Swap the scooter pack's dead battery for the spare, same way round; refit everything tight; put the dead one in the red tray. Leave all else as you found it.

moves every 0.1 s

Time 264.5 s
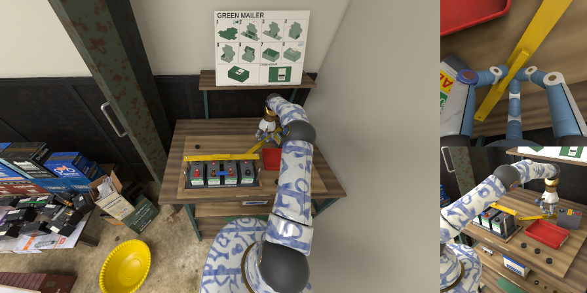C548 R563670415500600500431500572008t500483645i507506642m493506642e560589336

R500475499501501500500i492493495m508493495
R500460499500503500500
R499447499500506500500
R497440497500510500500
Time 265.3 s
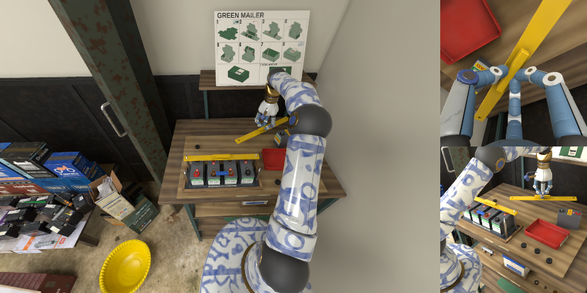C548 R553637405500600501449499586007t500483645i507506642m494506642e555565323

R457488451499513500500
R457494451499513500500
R456497450499512501500
R457499451499512501500
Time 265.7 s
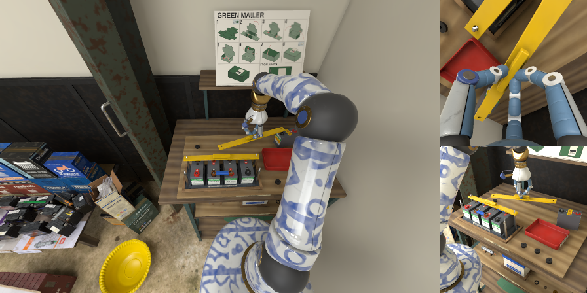C548 R536633384500600501465499594007t500483645i507506642m494506642e548549306

R457500451499513500500
R456500451499513500500
R455499450499512501500
R456499450499512501500
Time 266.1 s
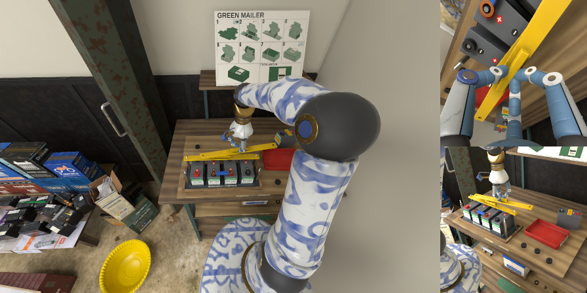C548 R518633363500600501483499599007t500483645i507506642m494506642e540541290

R459501454499511500500
R464503460499508500500
R474506471
R485509484499501501500
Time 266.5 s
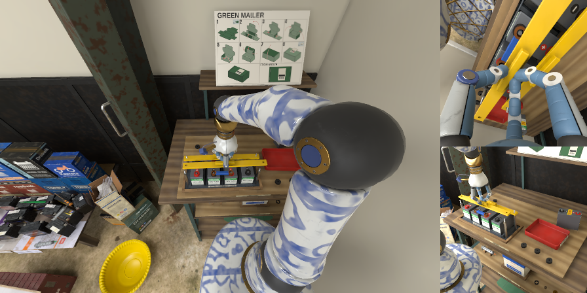C548 R504635346501600501494499600007t500483645i506506642m494506642e535538279

R494508493
hold
hold
R500500500
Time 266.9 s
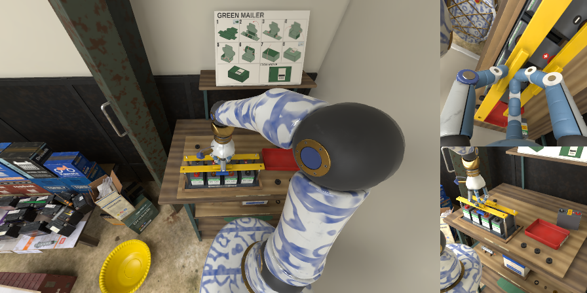C548 R502637344500600500494500600007t500483645i506506642m494506642e535538279

hold
hold
R500501501500500501500
R501502501
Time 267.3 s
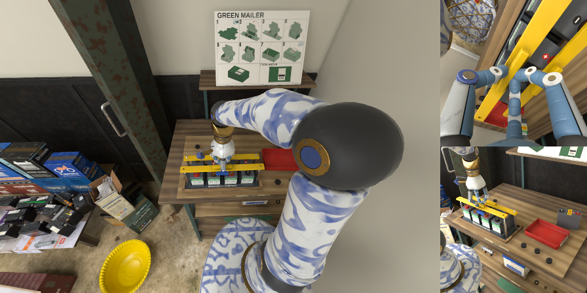C548 R502637345499600500494500600007t500483645i506506642m494506642e535538280

R501503501
R500504500
R500506500
R500507500
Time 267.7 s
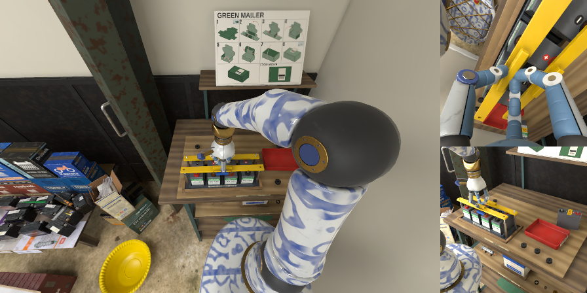C548 R502639345499600500494500600007t500483645i506506642m494506642e535538281

R500508500
R500508500
R500508500
R500507499
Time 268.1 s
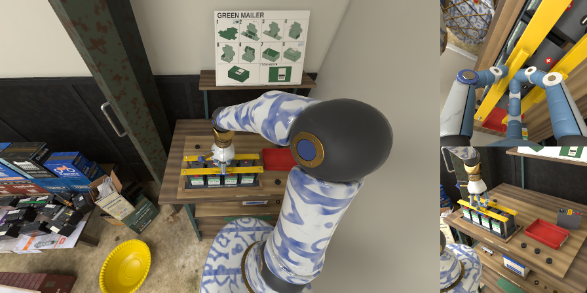C548 R502643345499600500494500600007t500483645i506506642m494506642e535539283

R500505500
R500502500
hold
hold
R500500500
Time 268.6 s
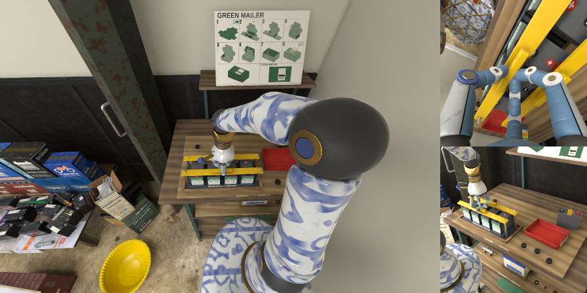C548 R502644345499600500494500600007t500483645i506506642m494506642e535539283

hold
Rt500510496i495494496m505494496
Rt500502498i503499500m497499500
Rt500494501i512505504m487505504
Rt500491501i515506504m484506504
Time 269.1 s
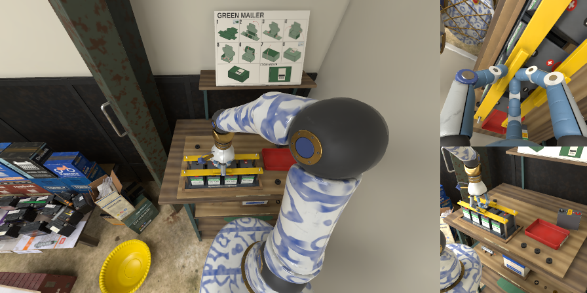C548 R502644345499600500494500600013t500481645i510508643m490508643e535539284

Rt500491502i515506504m484507504
Rt500496501i508503502m493504502
Ri503501500m498501500
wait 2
R500499500
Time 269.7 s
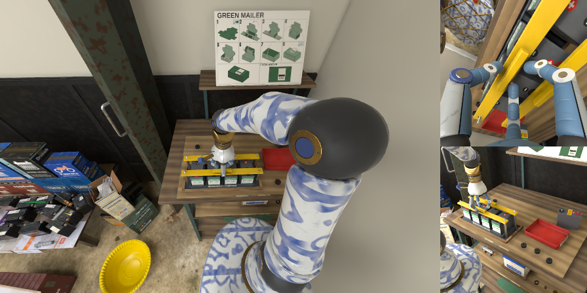C548 R502644345499600500494500600036t500474647i523513646m477513646e535539284

R501494500
R502485500
R514480500500493500500
R533480500500480500500
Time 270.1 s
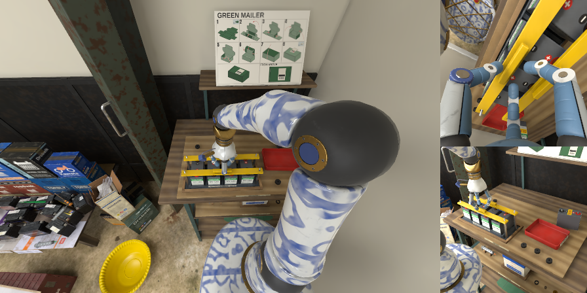C548 R504639345499600500491500600036t500474647i523513646m478513646e536538280

R552485501500467500500
R564493501500457500500
R569498501499451500500
R571500501500450499500
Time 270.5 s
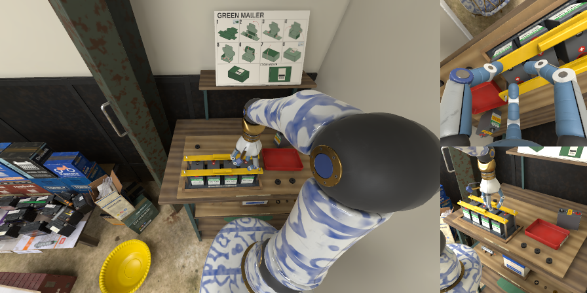C548 R529635346499600500438499579036t500474647i523513646m478513646e538537273

R571503501500450499500
R570507501500450499500
R563521501500449499500
R550541501500449499500
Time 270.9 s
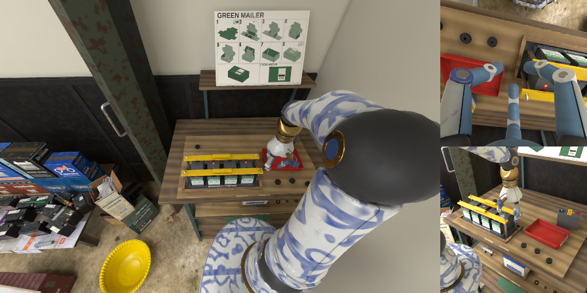C548 R554637347499600500404499527036t500474647i523513646m477513646e544537277

R536555500500454499500
R524558500501462500500e531513531
R514548500501474500500
R507532500501488499500
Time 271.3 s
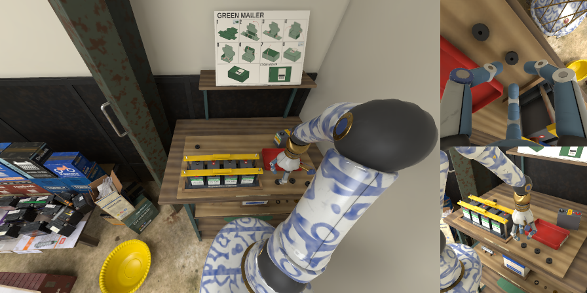C548 R569661347499600499407499464036t500474647i523513646m477513646e555543289

R502517500
R500507500
hold
R499500500500500500500
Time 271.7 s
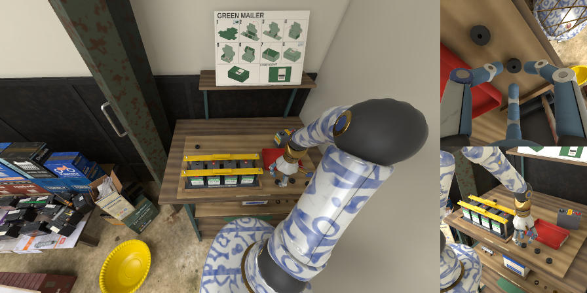C548 R570665347500600500408500462036t500474647i523513646m477513646e557544292

hold
R500503500
R500510500
R500514500
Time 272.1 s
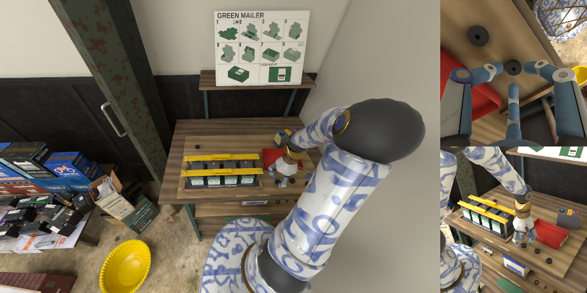C548 R569667347500600500408500462036t500474647i523513646m477513646e558545293

R500513500
R500511499
R500507500
R500504500
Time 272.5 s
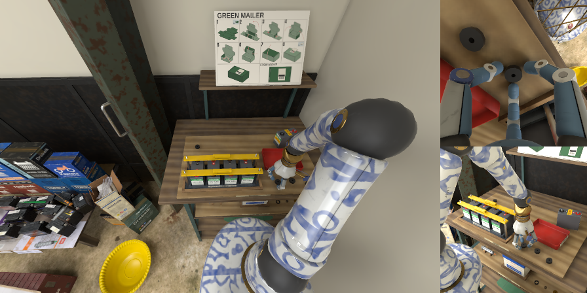C548 R569672347500600500408500462036t500474647i523513646m477513646e559546296

hold
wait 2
Rt500506500i496499501m504498501
hold
R500500500t500506500i496498500m504498500
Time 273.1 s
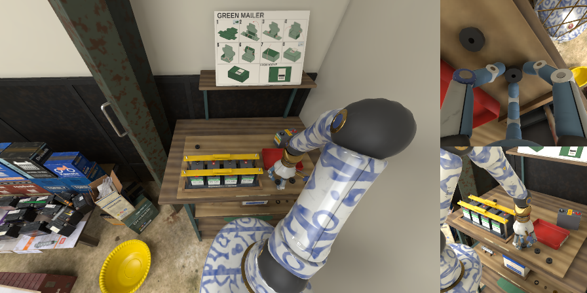C548 R569672347500600500408500462032t500477647i521512647m479512647e559546296

Rt500504500i495497500m505497500
Rt500503499i496497498m505497498
Rt500507496i491494495m510494495
Rt500512494i485491492m516491491
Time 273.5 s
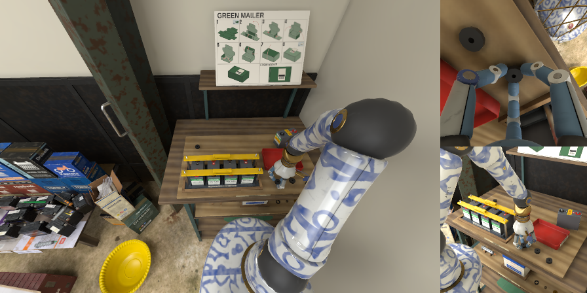C548 R569672347500600500408500462023t500481646i517510646m483510646e559546296

Rt500514493i484491491m517490490
Rm516490491
R500499500
R500494500
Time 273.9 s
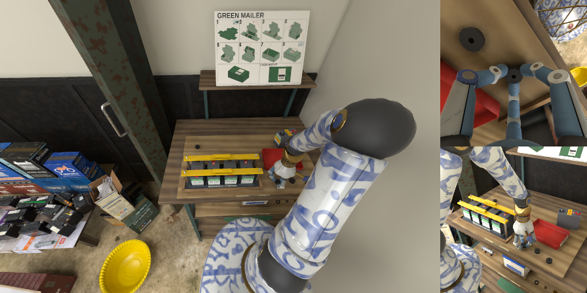C548 R569672347500600500408500462021t500482646i516510646m484510646e559546296

R500486500
R498472500500496500500
R494456500500490500500
R487444499500481500500
